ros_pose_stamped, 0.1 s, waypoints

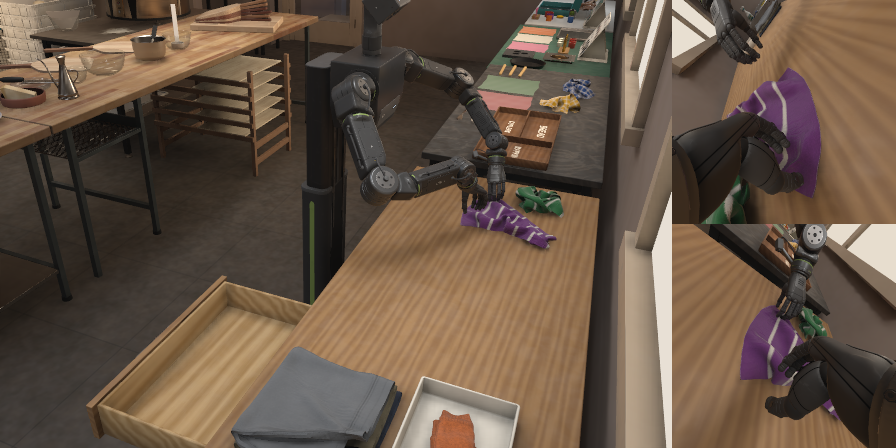R 450 -55 907, 1 0 -100, 39 92 0, 36, tips 12 15 104, 18 63 105, 3 64 105, -10 64 102, -23 65 92. L 481 200 842, 11 2 -99, -19 98 0, 36, tips 13 -15 105, 18 -63 106, 4 -64 105, -11 -64 102, -23 -65 92. Base. Camera 747 -1844 1836, -35 80 -49, 91 41 1
right_pose: {position: {x: 0.4497, y: -0.0553, z: 0.9067}, orientation: {x: 0.199, y: 0.980, z: 0.000, w: 0.005}}
right_gripper: {position: 0.0356}
right_thumb: {thumb_x: 0.0125, thumb_y: 0.0152, thumb_z: 0.1041}
right_index: {index_x: 0.0178, index_y: 0.0633, index_z: 0.1053}
right_middle: {middle_x: 0.0034, middle_y: 0.0635, middle_z: 0.1052}
right_ring: {ring_x: -0.0104, ring_y: 0.0640, ring_z: 0.1021}
right_little: {little_x: -0.0227, little_y: 0.0651, little_z: 0.0920}
left_pose: {position: {x: 0.4807, y: 0.1999, z: 0.8417}, orientation: {x: -0.095, y: 0.994, z: 0.005, w: 0.054}}
left_gripper: {position: 0.0361}
left_thumb: {thumb_x: 0.0130, thumb_y: -0.0148, thumb_z: 0.1047}
left_index: {index_x: 0.0178, index_y: -0.0634, index_z: 0.1057}
left_middle: {middle_x: 0.0035, middle_y: -0.0637, middle_z: 0.1053}
left_ring: {ring_x: -0.0109, ring_y: -0.0638, ring_z: 0.1020}
left_little: {little_x: -0.0229, little_y: -0.0653, little_z: 0.0916}
base: {forward: 0.0000, left: 0.0000, turn_left: 0.000}

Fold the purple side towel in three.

right_pose: {position: {x: 0.4465, y: -0.0358, z: 0.8957}, orientation: {x: 0.110, y: 0.993, z: -0.004, w: 0.036}}
right_gripper: {position: 0.0354}
right_thumb: {thumb_x: 0.0126, thumb_y: 0.0149, thumb_z: 0.1041}
right_index: {index_x: 0.0178, index_y: 0.0628, index_z: 0.1054}
right_middle: {middle_x: 0.0034, middle_y: 0.0636, middle_z: 0.1049}
right_ring: {ring_x: -0.0104, ring_y: 0.0639, ring_z: 0.1021}
right_little: {little_x: -0.0227, little_y: 0.0649, little_z: 0.0920}
left_pose: {position: {x: 0.4761, y: 0.2050, z: 0.8635}, orientation: {x: -0.094, y: 0.994, z: 0.007, w: 0.050}}
left_gripper: {position: 0.0370}
left_thumb: {thumb_x: 0.0128, thumb_y: -0.0146, thumb_z: 0.1043}
left_index: {index_x: 0.0177, index_y: -0.0652, index_z: 0.1049}
left_middle: {middle_x: 0.0034, middle_y: -0.0641, middle_z: 0.1056}
left_ring: {ring_x: -0.0109, ring_y: -0.0639, ring_z: 0.1020}
left_little: {little_x: -0.0234, little_y: -0.0648, little_z: 0.0923}
base: {forward: 0.0004, left: 0.0004, turn_left: 0.000}
